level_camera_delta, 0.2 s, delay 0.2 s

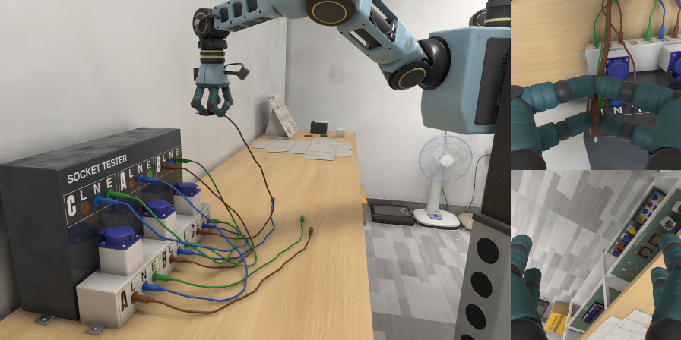R 730 57 1273, 0 100 0, -96 0 -27, 112, tips 19 -66 131, 19 66 131, -19 66 131, -19 -66 131. L -102 114 913, -1 100 1, -35 1 -94, 0, tips 19 5 108, 19 -7 109, -19 -11 107, -19 10 107. Base. Camera 416, 0 26 97, 100 0 0

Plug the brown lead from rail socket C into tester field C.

R500500500500500500500 L488477472499492500500t500492494i500512490m500511492r500489492
